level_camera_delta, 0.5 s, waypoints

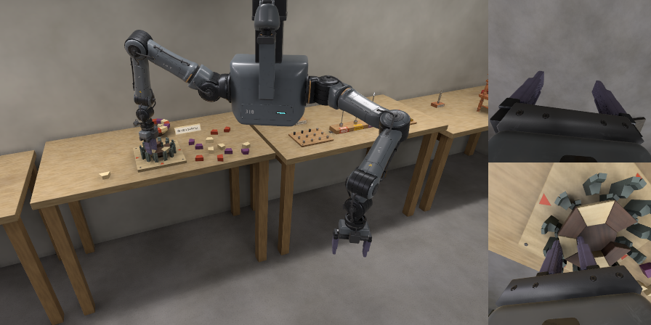R -494 857 1565, 0 100 0, 41 0 91, 32. L 359 902 883, 0 100 0, 99 0 -14, 94. Base. Camera 1782, -1 51 86, 100 2 0

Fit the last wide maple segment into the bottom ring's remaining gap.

R458471468500482500511 L499500499
